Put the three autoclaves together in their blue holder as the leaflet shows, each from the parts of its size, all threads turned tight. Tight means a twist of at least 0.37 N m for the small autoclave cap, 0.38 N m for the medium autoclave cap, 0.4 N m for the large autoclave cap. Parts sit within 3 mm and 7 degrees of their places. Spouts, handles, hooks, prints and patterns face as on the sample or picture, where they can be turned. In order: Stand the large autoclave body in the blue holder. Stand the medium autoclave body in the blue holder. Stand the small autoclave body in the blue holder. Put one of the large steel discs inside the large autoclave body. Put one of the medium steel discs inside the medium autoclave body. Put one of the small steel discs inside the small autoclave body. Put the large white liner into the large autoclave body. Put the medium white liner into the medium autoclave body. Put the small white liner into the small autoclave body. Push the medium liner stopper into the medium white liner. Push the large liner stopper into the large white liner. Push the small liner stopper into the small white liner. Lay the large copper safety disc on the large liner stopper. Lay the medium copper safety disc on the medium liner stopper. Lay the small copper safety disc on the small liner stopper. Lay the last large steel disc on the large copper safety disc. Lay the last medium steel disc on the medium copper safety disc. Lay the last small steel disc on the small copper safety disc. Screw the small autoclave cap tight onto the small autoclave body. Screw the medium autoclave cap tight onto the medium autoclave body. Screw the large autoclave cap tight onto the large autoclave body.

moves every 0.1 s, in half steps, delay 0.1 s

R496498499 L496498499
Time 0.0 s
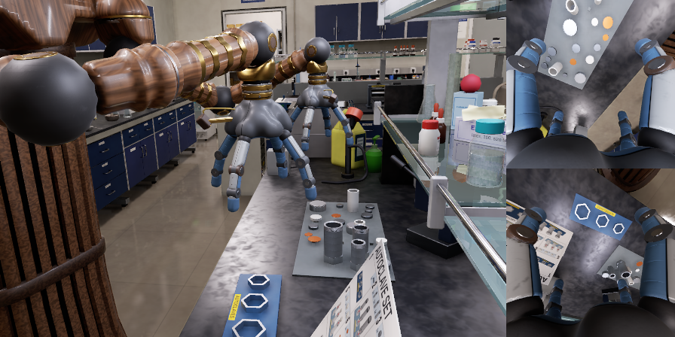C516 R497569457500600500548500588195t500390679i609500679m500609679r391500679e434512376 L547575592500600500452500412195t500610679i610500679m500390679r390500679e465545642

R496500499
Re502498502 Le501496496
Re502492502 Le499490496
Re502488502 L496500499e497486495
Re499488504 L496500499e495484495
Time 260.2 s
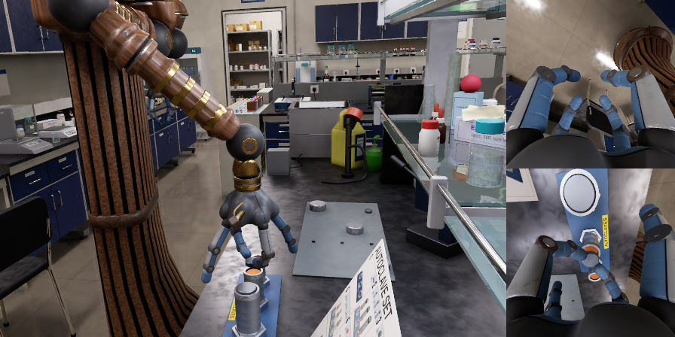C516 R491621470500600500450500587025t500478663i616500677m500523664r384500677e417477461 L377581789500600500592500461059t500540679i539500678m500461678r461500678e323552711

R501504504
hold
hold
hold
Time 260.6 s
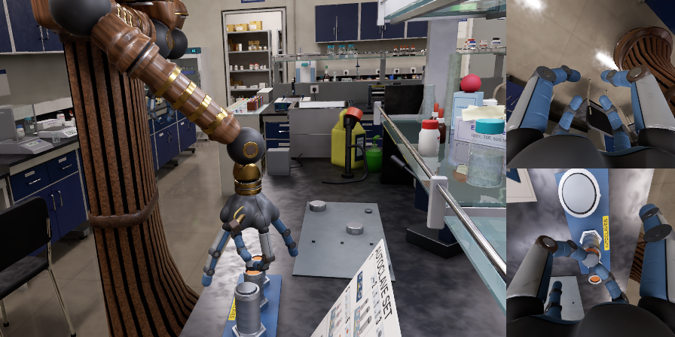C516 R491621470500600500450500587025t500478663i616500677m500523664r384500677e417478461 L377581789500600500592500461059t500540679i539500678m500461678r461500678e323552711

hold
hold
R502500506
hold
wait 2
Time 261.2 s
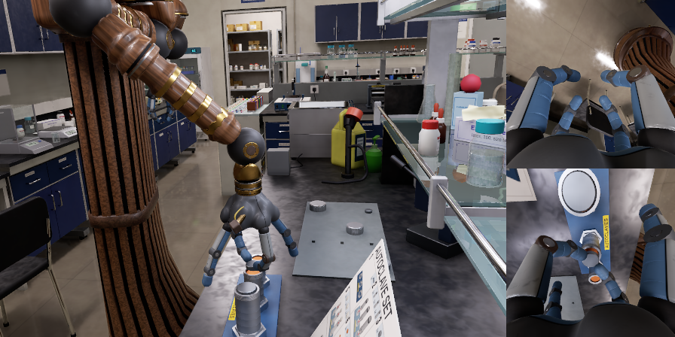C516 R491622471500600500450500587025t500478663i616500677m500523664r384500677e417478461 L377581789500600500592500461059t500540679i539500678m500461678r461500678e323552711

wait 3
R501500502
R501504502
R500508503
R500508503
R501508502
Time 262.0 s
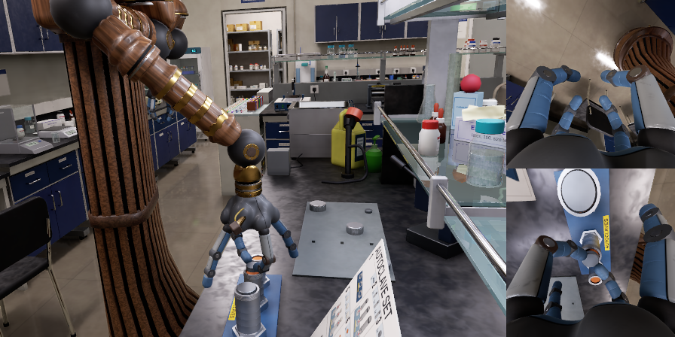C516 R491623471500600500450500587025t500478663i616500677m500523664r384500677e418480461 L378581789500600500592500461059t500540679i539500678m500461678r461500678e323552711

R501506502
R501502502
hold
hold
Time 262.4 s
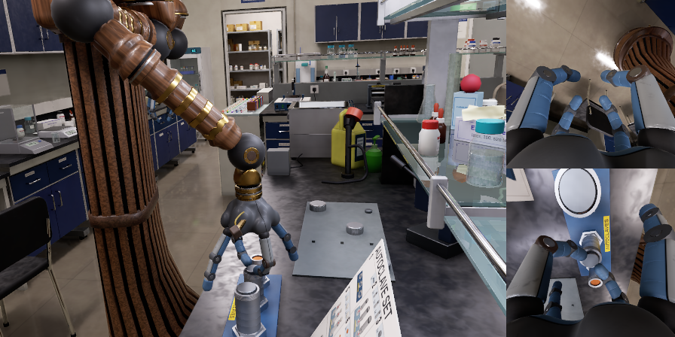C516 R491625471500600500450500587025t500478663i616500677m500523664r384500677e418481461 L377581789500600500592500461059t500540679i539500678m500461678r461500678e323552711

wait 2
R500500503500498500500t500507495m500489494
Rt500499500m500499500
R501498502500498500500m500501500
Rt500498500m500502500
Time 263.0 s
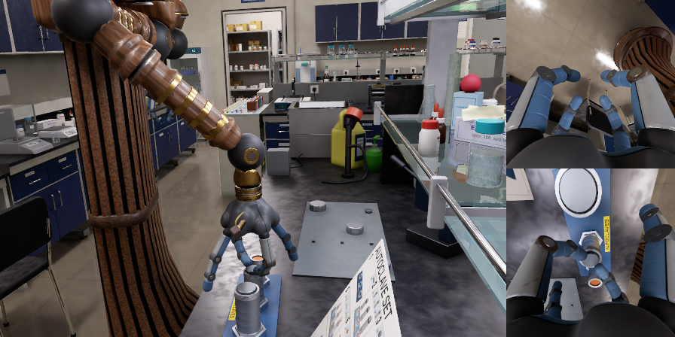C516 R491625471500600500449500586026t500477663i616500677m500523664r384500677e418481461 L377581789500600500592500461059t500540679i539500678m500461678r461500678e323552711

R501498502499498498500t500497500m500503500
R500496503t500496500i512500493m500503500r488500493
R500484503500498500500i517500490m500502499r483500490
R502470503t500499499i517500490r480500487e502472503
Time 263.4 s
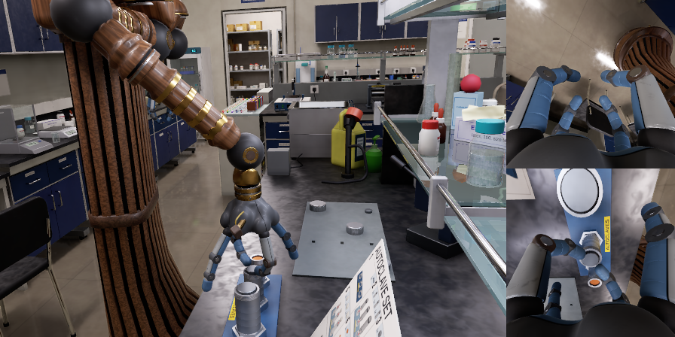C516 R491623471501600500448501585033t500473663i625500672m500526663r374500672e417480461 L377581789500600500592500461059t500540679i539500678m500461678r461500678e323552711

R507458512i516500489r485500490
R516454528i513500490r489500492
R531466549i510500492r492500494
R546484568r494500495
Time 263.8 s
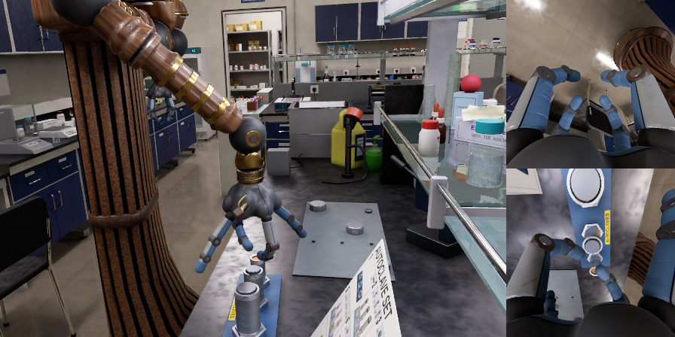C516 R495615476501600500448501585033t500473663i643500660m500526663r358500661e420473461 L377582789500600500592500461059t500540679i539500678m500461678r461500678e323552711

R549496573
R552502576i501500499e566514501
R554508582e571520502
R557512587e575530504
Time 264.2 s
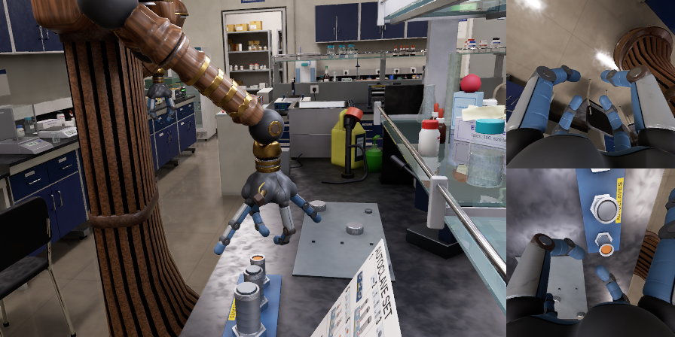C516 R506615493501600500448501585033t500473663i645500658m500526663r354500658e434477462 L378581789500600500592500461059t500540679i539500678m500461678r461500678e323552711

R557514587e578536507
R557516590e581540512
R556516588e582540516
R556516588e583538521
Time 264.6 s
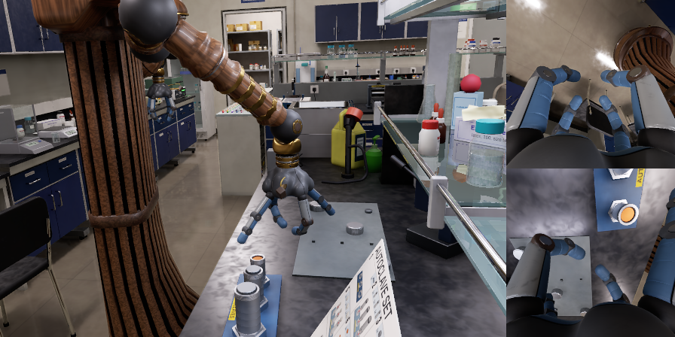C516 R519619513501600500448501585033t500473663i645500658m500526663r354500658e452485464 L378581789500600500592500461059t500540679i539500678m500461678r461500678e323552711

R557514587e585538527
R559514589e584536529
R557516590
R556516588
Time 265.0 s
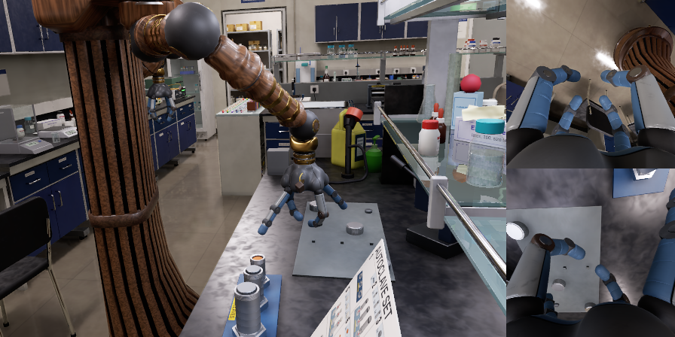C516 R532623532500600500448501585033t500473663i646500658m500526663r354500658e472494471 L378582789500600500592500461059t500540679i539500678m500461678r461500678e323552711

R555514587
R556514588500500497500
R556516588e575534554
R557516587e577526560
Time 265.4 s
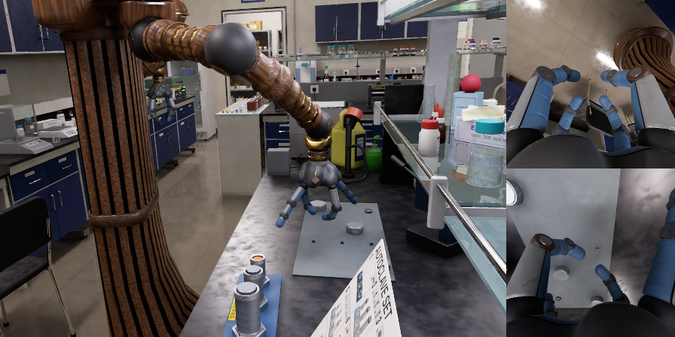C516 R546627554501600500448501585033t500473663i646500658m500527663r354500658e489502482 L378581789500600500592500461059t500540679i539500678m500461678r461500678e323552711

R556514588 Le497496500
R555514587
R555514587
R555514587
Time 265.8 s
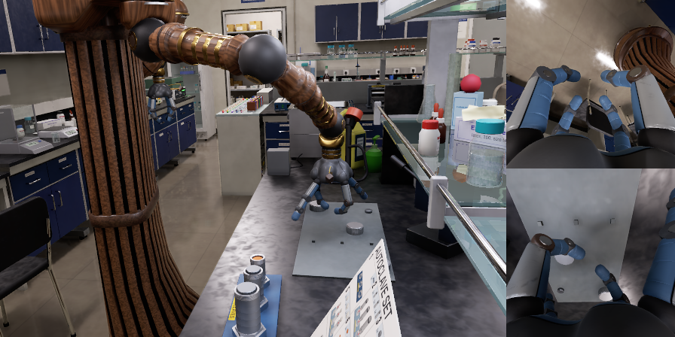C516 R558630571501600499448501585033t500473663i646500658m500527663r354500658e505509498 L378582790500600500592500461059t500540679i539500678m500461678r461500678e323551711

R555514587
R556516585e553528581
R559516583e551522585
R563514581e546522585
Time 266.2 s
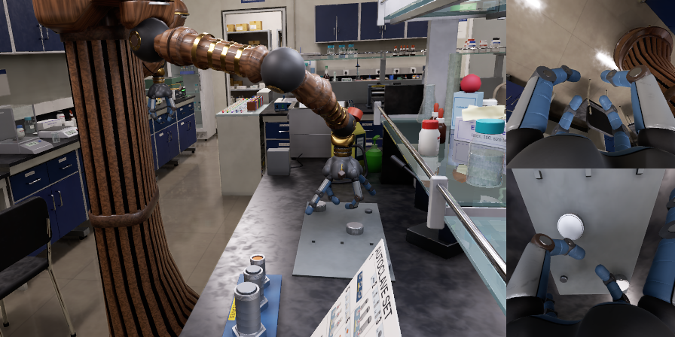C516 R573634593500600499448501585033t500473663i646500658m500527663r354500658e517515516 L378582790500600500592500461059t500540679i539500678m500461678r461500678e323551711

R569514576e540524587
R574512569e535526591
R574512559e528522588
R571514549
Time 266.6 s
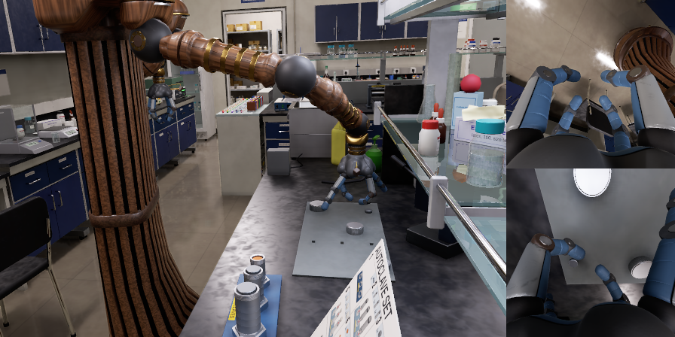C516 R587637606500600499448501585033t500473663i646500658m500527663r354500658e525521537 L378582790500600500592500461059t500540679i539500678m500461678r461500678e323551711

R558520534
R541526522
R522524509
R507518500
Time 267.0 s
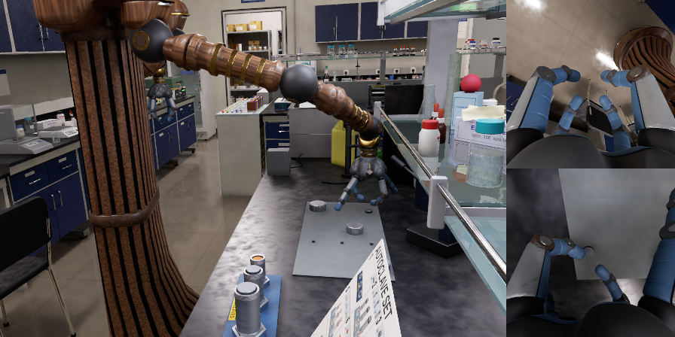C516 R597643613500600499448501585033t500473663i646500658m500527663r354500658e527527550 L378582790500600500592500461059t500540679i539500678m500461678r461500678e323551711

R499510496
hold
hold
hold
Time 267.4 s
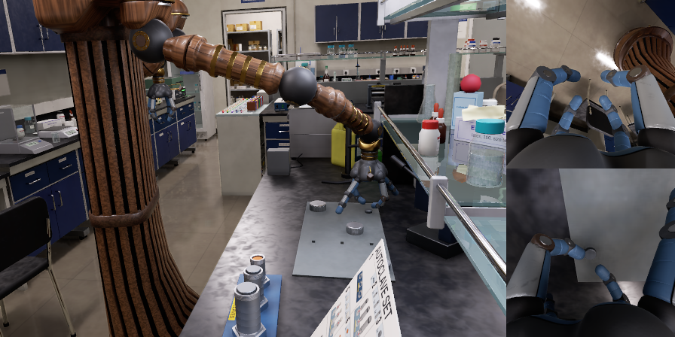C516 R597644612501600500448501585033t500473663i646500658m500527663r354500658e527528550 L378582790500600500592500461059t500540679i539500678m500461678r461500678e323551711

hold
R499498498
R498498497
R496498495
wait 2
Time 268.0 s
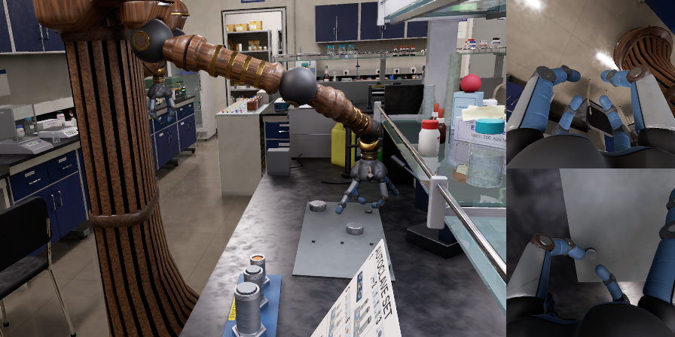C516 R597644612502600499448501585033t500473663i646500658m500527663r354500658e527527550 L378582790500600500592500461059t500540679i539500678m500461678r461500678e323551711

hold
R499498498
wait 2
R499510498
R499520498
R499522498
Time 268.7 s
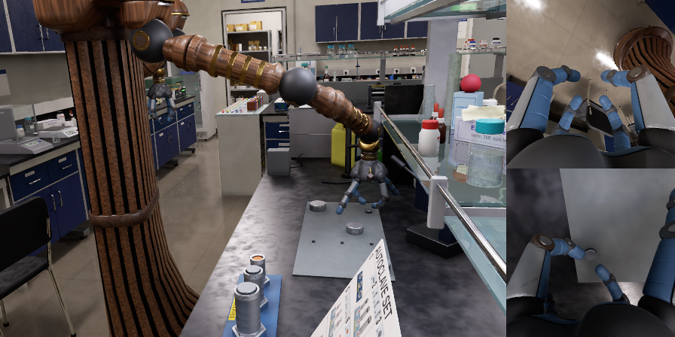C516 R597646612501600500448501585033t500473663i646500658m500527663r354500658e526529551 L378582790500600500592500461059t500540679i539500678m500461678r461500678e323551711

R500514497
R498508497
Re501496504
hold
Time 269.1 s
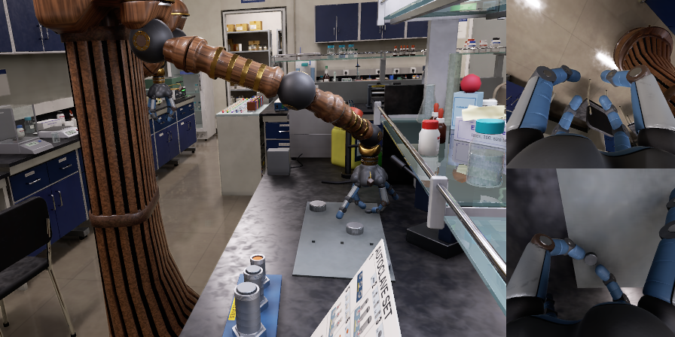C516 R597649612501600500448501585033t500473663i646500658m500527663r354500658e526530552 L378582790500600500592500461059t500540679i539500678m500461678r461500678e323551711

hold
hold
hold
Rt500502500m500497500
Rt500505500m500495500
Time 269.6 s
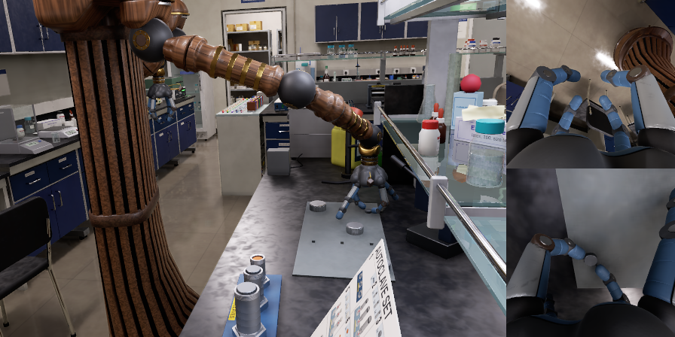C516 R597649612501600500448501585032t500474663i646500658m500526663r354500658e526530552 L378582790500600500592500461059t500540679i539500678m500461678r461500678e323551711

Rm500495500
Rt500504500m500495500
Rt500504500m500495500
Rt500504500m500495500
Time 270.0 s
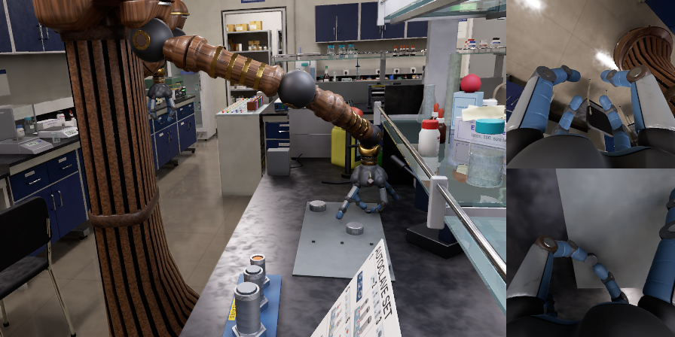C516 R597649612501600500448501585019t500480663i646500658m500519663r354500658e526530552 L378582790500600500592500461059t500540679i539500678m500461678r461500678e323551711

Rt500505501m500495500
Rt500502498m500496497
Rt500507494i495500505m500489491r506500505
Rt500511490i492500506m500482485r508500506
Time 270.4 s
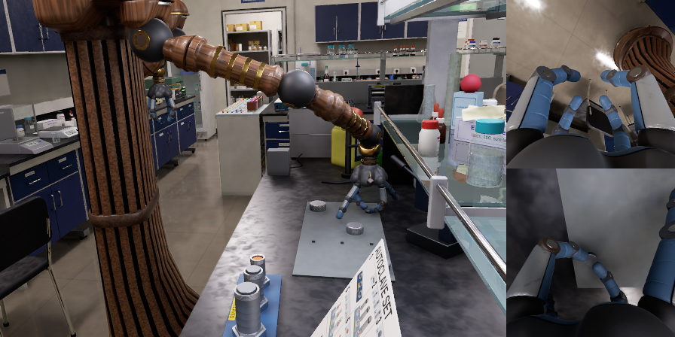C516 R597649612501600500448501585019t500480663i645500658m500519663r355500659e526530552 L378582790500600500592500461059t500540679i539500678m500461678r461500678e323551711

Rt500513490m500480485r508500506
R497496500t500514490i490500508r508500506
R497490500i495500504r508500505
R499478498i497500502r508500505
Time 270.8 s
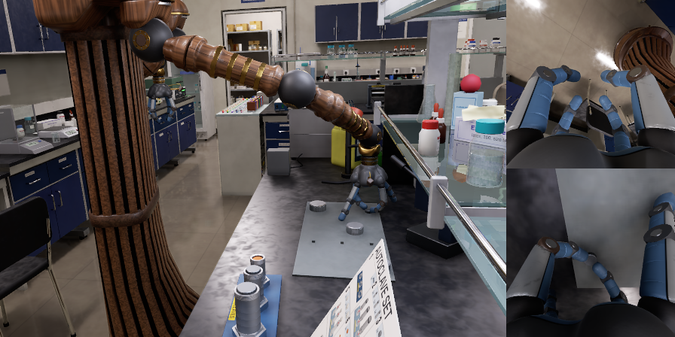C516 R597648612501600500448501585018t500481664i632500669m500519664r366500667e526529552 L378582790500600500592500461059t500540679i539500678m500461678r461500678e323551711

R496466495i498500501m500479484r508500505
R483456488t500513489r507500504
R467452479500502500500i497500502r507500504
R444462465i495500503r507500504e491462427
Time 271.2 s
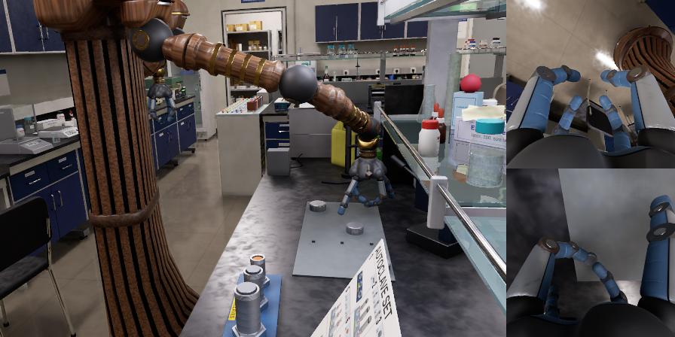C516 R594640610502600499448502586018t500481664i629500671m500519664r375500672e526524543 L378582790500600500592500461059t500540679i539500678m500461678r461500678e323551711

R427474452e482466416
R417482439i498500501r505500503e473474410
R417484432i498500501r505500503e464478407
R419484425e459476408
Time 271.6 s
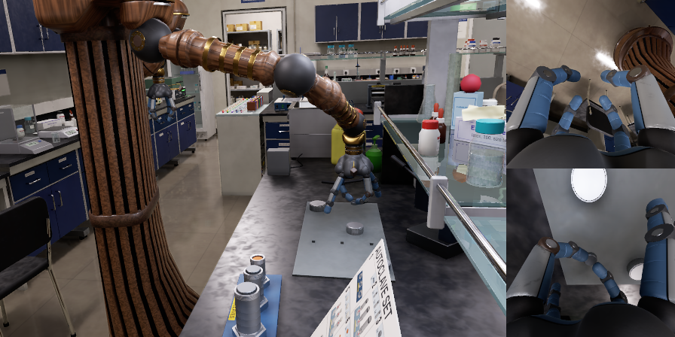C516 R577635597503600499448502586018t500481664i625500673m500519664r382500676e520517523 L378582790500600500592500461059t500540679i539500678m500461678r461500678e323551711

R423484420i497500501e454480412
R429482418e451474414
R431484417i497500501r501500500e446476418
R432484416i496500502e445472423
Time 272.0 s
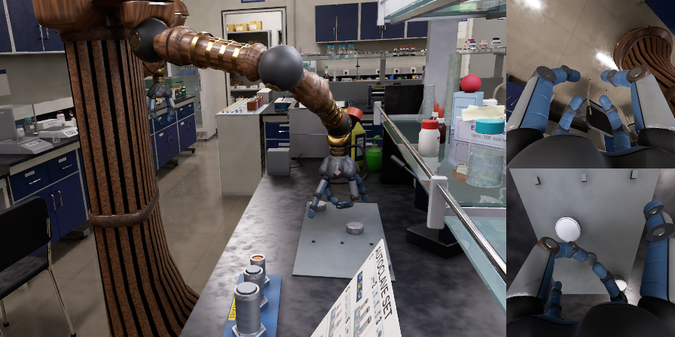C516 R561631580503600500448502586018t500481664i621500675m500519664r384500677e509511504 L378582790500600500592500461059t500540679i539500678m500461678r461500678e323551711

R431484414i495500502e439472425
R432482416e436468428
R432484416e431470431
R432484416e431468437
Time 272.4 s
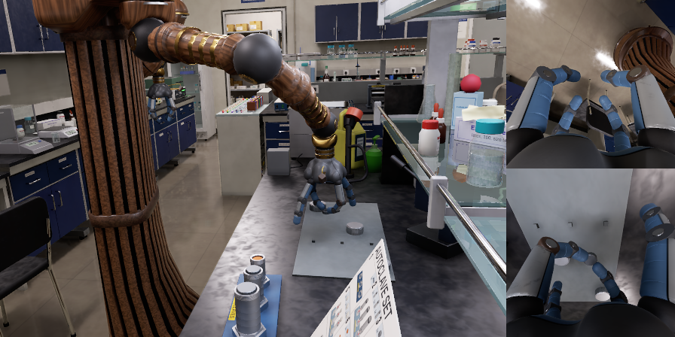C516 R546628561502600500448502586018t500481664i616500677m500519664r385500677e494505487 L378582790500600500592500461059t500540679i539500678m500461678r461500678e323551711

R434482415500502503500e429462441
R433482417
R433482417
R433482417
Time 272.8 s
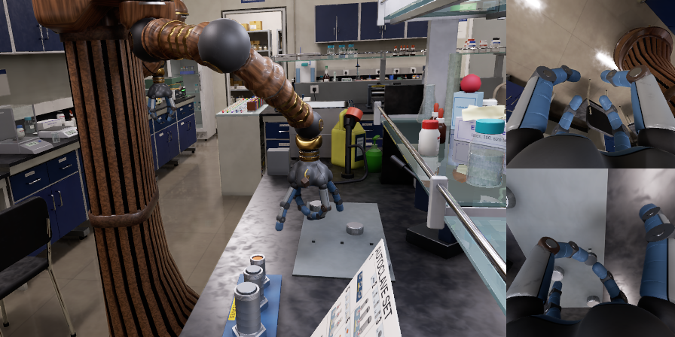C516 R532624542502600500449501586018t500481664i616500677m500519664r385500677e477497474 L378582789500600500592500461059t500540679i539500678m500461678r461500678e323551711

R433482417
R433484417
R433484417e415454469
R435484419e416450475
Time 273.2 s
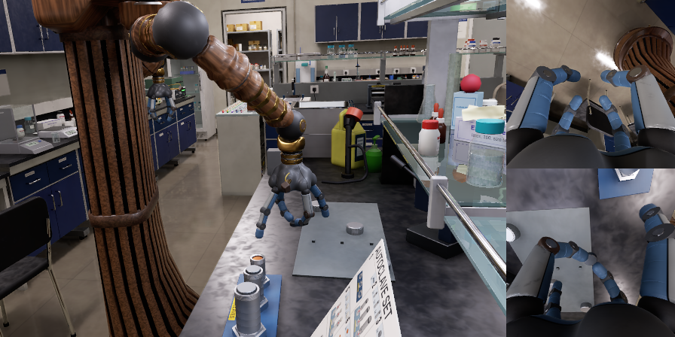C516 R517621523502600500449501586018t500481664i616500677m500519664r385500677e457488465 L378582789500600500592500461059t500540679i539500678m500461678r461500678e323551711

R436484421
R438490424
R441496427
R445500429t500514489m501480485
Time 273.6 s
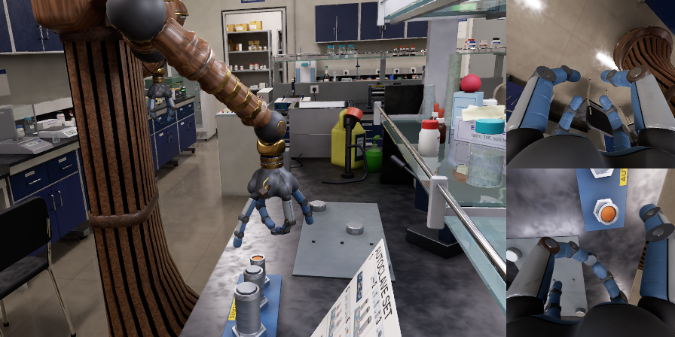C516 R503619506501600500449501586018t500481664i616500677m500519664r385500677e438480462 L378581789500600500592500461059t500540679i539500678m500461678r461500678e323551711

R447504432500502503500
R460516450
R475530469
R489530486
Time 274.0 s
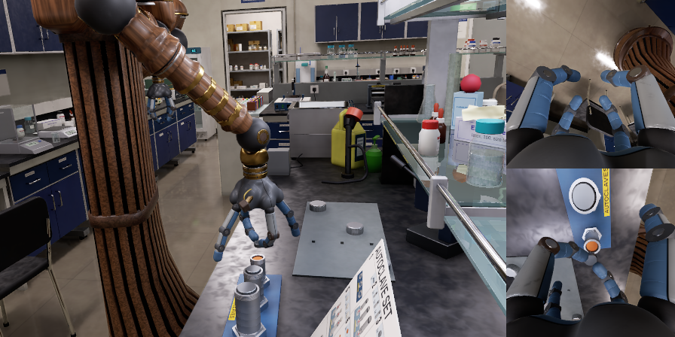C516 R494622494500600500450500586018t500481664i616500677m500519664r385500677e428479461 L377581789500600500592500461059t500540679i539500678m500461678r461500678e323551711

R498522497
hold
hold
R500498503
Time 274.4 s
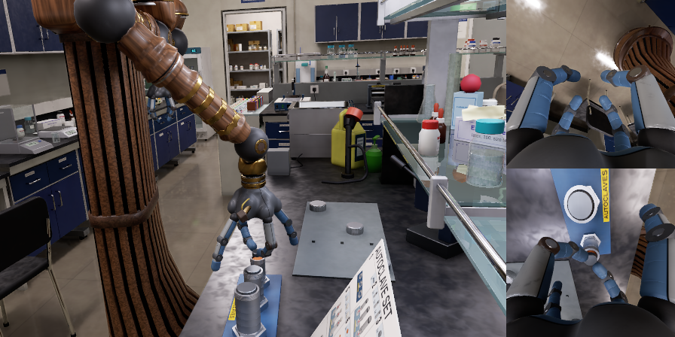C516 R494625494500600500450500586018t500481664i616500677m500519664r385500677e428481461 L378581789500600500592500461059t500540679i539500678m500461678r461500678e323551711

hold
hold
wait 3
R502500503
R502500506
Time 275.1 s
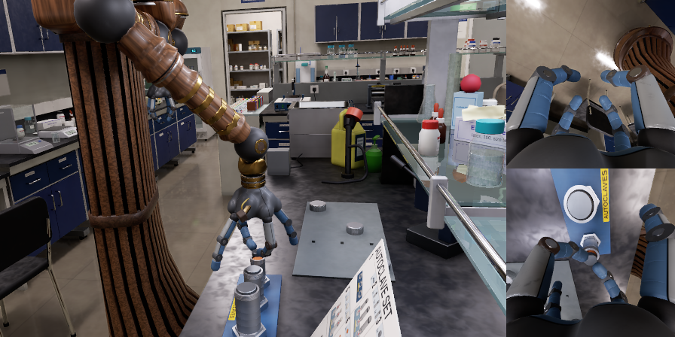C516 R494626494500600500450500586018t500481664i616500677m500519664r385500677e428482461 L378581789500600500592500461059t500540679i539500678m500461678r461500678e323551711

R501498504
hold
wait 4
R501502502
R501506502
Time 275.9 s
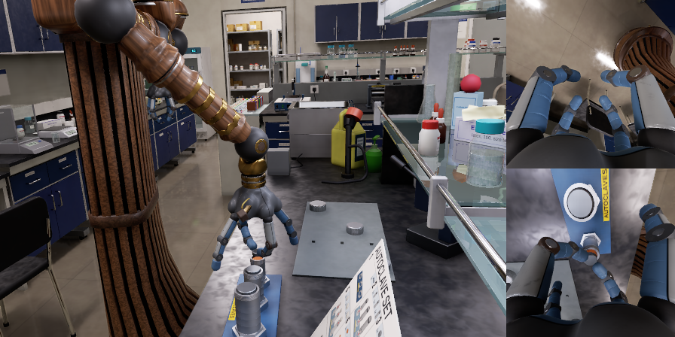C516 R494626494500600500450500586018t500481664i616500677m500519664r385500677e429482461 L378581789500600500592500461059t500540679i539500678m500461678r461500678e323551711

R500508503
R500508503
R501508502
R500508500499500498500
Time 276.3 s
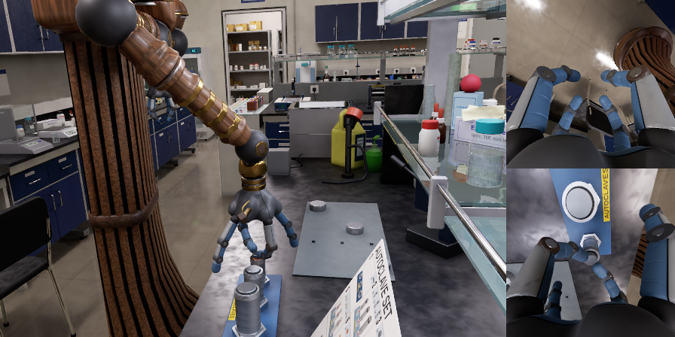C516 R494628494500600500450500586018t500481664i616500677m500519664r385500677e429484460 L378581789500600500592500461059t500540679i539500678m500461678r461500678e323551711

hold
hold
hold
hold
hold
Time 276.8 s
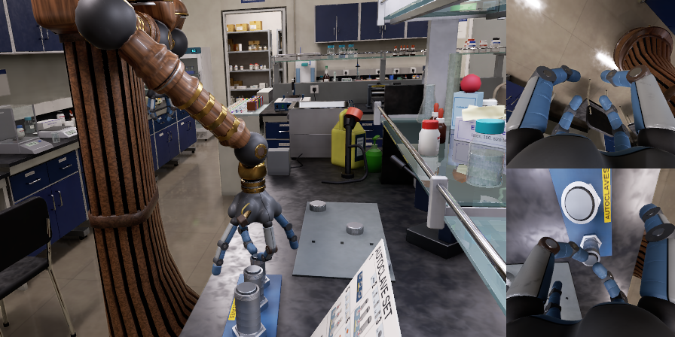C516 R494629494501600499450501586018t500481664i616500677m500519664r385500677e428484460 L378581789500600500592500461059t500540679i539500678m500461678r461500678e323551711

R500500503500498500500t500507494m500489493
Rt500499500m500499500
R501498502500498500500m500501500
Rt500498500m500502500
R501500502500498500500t500497500m500503500
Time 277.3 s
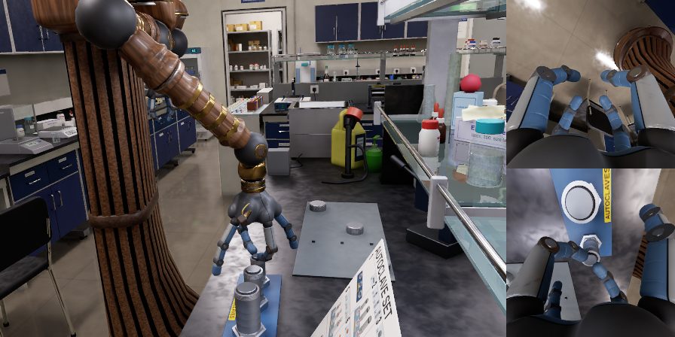C516 R494629494501600500448501586019t500480663i616500677m500519664r385500677e429484460 L378581789500600500592500461059t500540679i539500678m500461678r461500678e323551711

R500496503t500498500i514500493m500503500r486500493
R500484503i520500489m500502499r479500489
R498472501i519500488r480500488
R500470500t500500499i515500489r485500489
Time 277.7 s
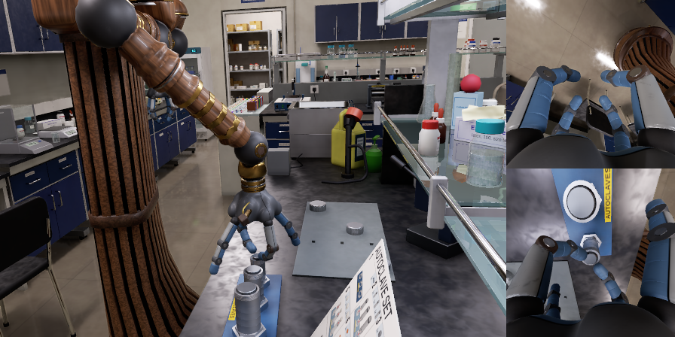C516 R494626494501600500448501585024t500478664i631500669m500522663r368500669e428481461 L378581789500600500592500461059t500540679i539500678m500461678r461500678e323551711

R501476502i511500491r489500491e501472502
R500486503i508500494e504484502
Rr496500496
Rr498500498
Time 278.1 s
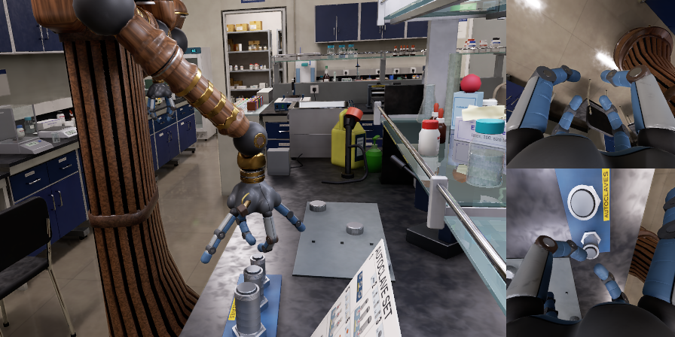C516 R493622494501600500448501585025t500478663i645500658m500522663r356500659e428478461 L377582789500600500592500461059t500540679i539500678m500461678r461500678e323551711

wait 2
Rt500500501
Rt500490508i495500504m500510508r505500504
Rt500467517i484500511m500534517r516500512
Rt500436518i473500517m500567518r528500518
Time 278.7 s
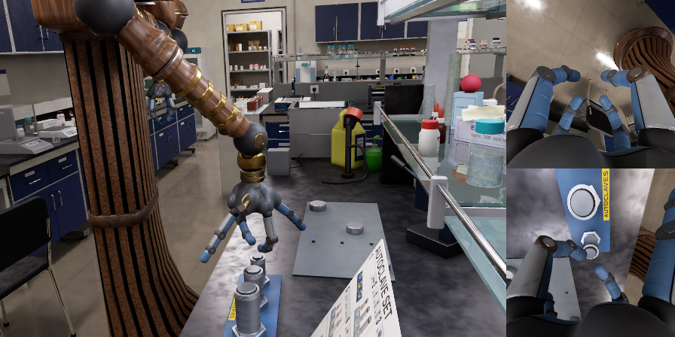C516 R494622494501600500448501585037t500471669i642500661m500528668r357500660e428478461 L378581789500600500592500461059t500540679i539500678m500461678r461500678e323551711

Rt500433508i471500516m500571508r529500517
Rt500452498m500550498r521500510
Rt500475495m500526495
Rr504500501
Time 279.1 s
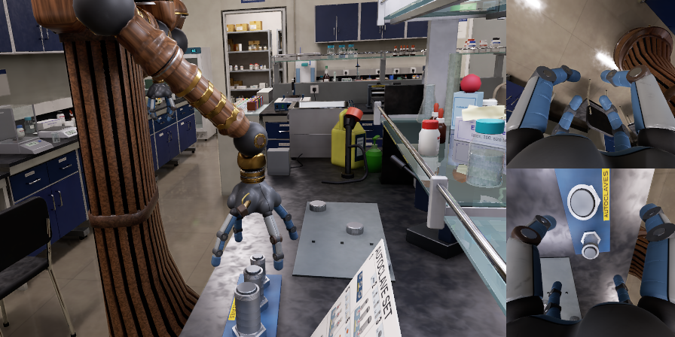C516 R494622494501600500448501585186t500397681i612500678m500603681r388500678e428478461 L378581789500600500592500461059t500540679i539500678m500461678r461500678e323551711

hold
R501498502t500506500i496500500m500498499r503500500
R501492502t500513500i491500500m500492500r508500500
R501484502500498500500t500512500i489500500m500489500r512500500
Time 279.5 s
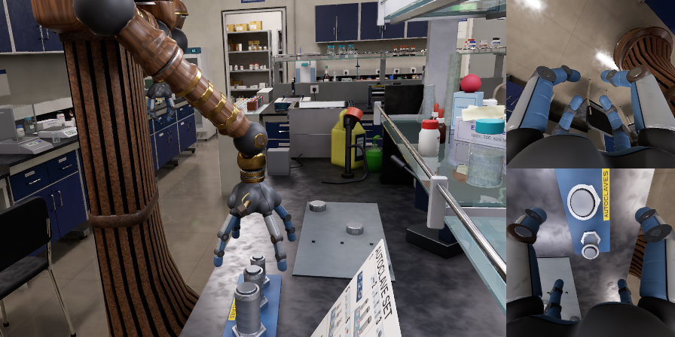C516 R494622494501600500448501585192t500395679i607500679m500607679r393500679e428478461 L378581789500600500592500461059t500540679i539500678m500461678r461500678e323551711

R507474502500496500500t500508500i489500500m500489500r512500500
R515468504500494500500t500505500i489500500m500489500r511500500
R528472507500492500500t500504500i490500500m500489500r511500500
R540482510500490500500t500504500i490500500m500489500r512500500
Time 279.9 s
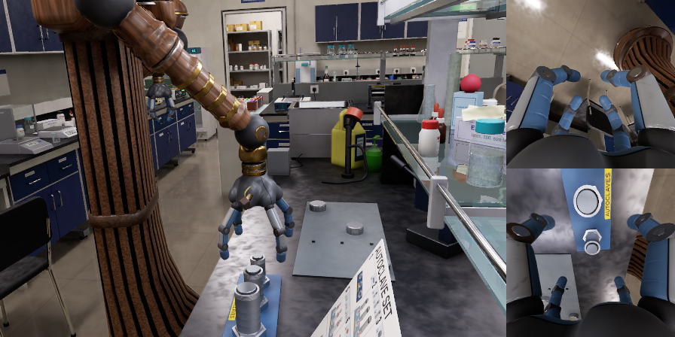C516 R497616495501600500444501583163t500408679i591500679m500591679r410500679e430473462 L377581789500600500592500461059t500540679i539500678m500461678r461500678e323551711

R553490511500488500500t500506500i489500500m500489500r512500500
R564496512500488500500t500507500i489500500m500489500r512500500
R564500512500488500500t500508500i489500500m500489500r512500500
R557500513500486500500t500508500i489500500m500489500r512500500e557506510
